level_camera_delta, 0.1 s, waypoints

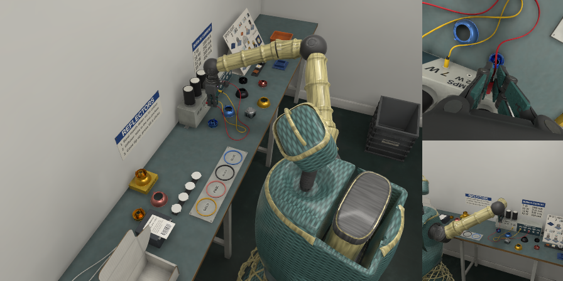R -44 1167 1395, -2 100 1, -31 1 -95, 11. Base. Camera 1322, -3 72 69, 100 5 0

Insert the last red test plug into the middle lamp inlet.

R524586558498513497489 B500500500
